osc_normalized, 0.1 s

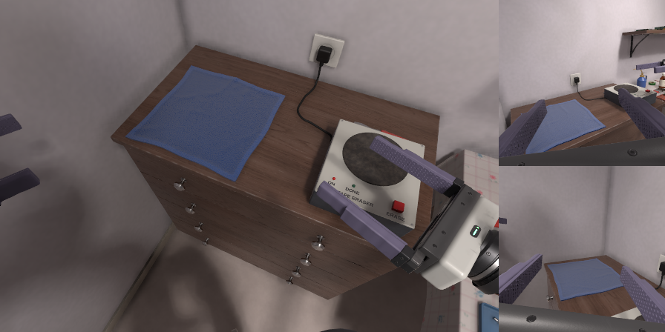R 262 -429 384, 93 37 -7, 36 -93 -12, 128. L 432 12 420, 28 -96 -8, -95 -29 10, 118. Camera 120 -206 718, 50 -19 -84, -35 -94 1

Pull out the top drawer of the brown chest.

[0.000, 0.000, 0.000, 0.000, 0.000, 0.000, -1.00, -0.011, -0.044, -0.076, 0.052, -0.039, -0.034, -0.68]
